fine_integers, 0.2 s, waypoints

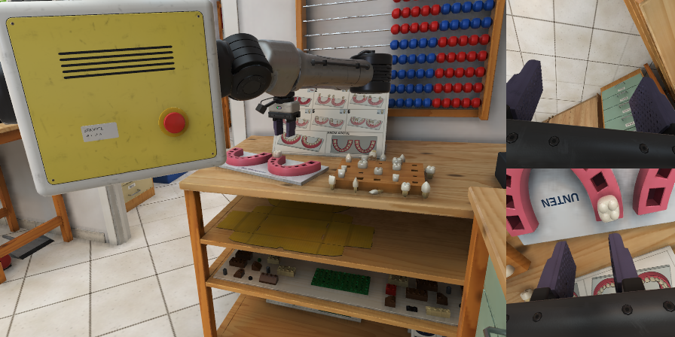R 420 -501 908, 0 1 -100, 88 48 0, 38. L 449 16 1141, 0 0 -100, 0 -100 0, 94. Base. Camera -672 18 1196, 89 -32 -32, -36 -93 -6
42008,-50131,90841,-16048,-26952,-122,3797,44935,1567,114056,31413,6,5,9400,0,0,0

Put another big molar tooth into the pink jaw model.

34349,-59508,90992,-21257,-23047,-84,4066,44857,1534,114033,31414,6,-7,9400,1,9,1
